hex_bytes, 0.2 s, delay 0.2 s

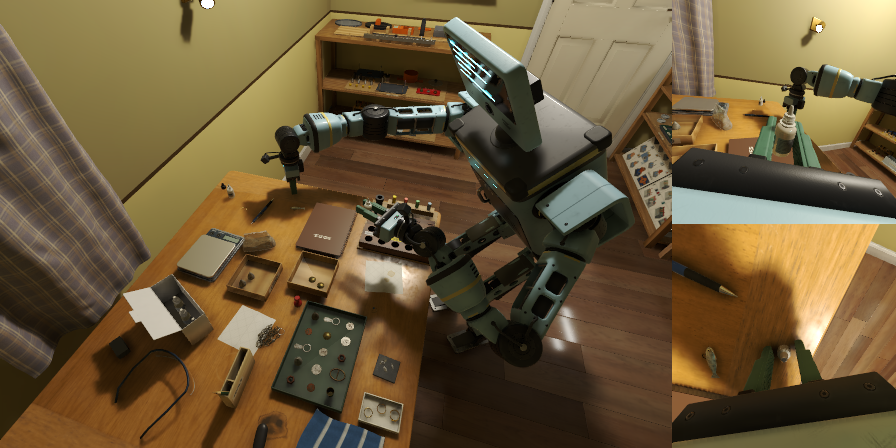R -163 831 981, 0 100 0, -24 0 97, 30. L 76 667 704, -77 1 64, 64 2 77, 23. Base. Camera 843, 0 72 69, 100 0 0

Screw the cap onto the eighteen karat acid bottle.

800800800800800800E5A800800800800800800CFB800800800
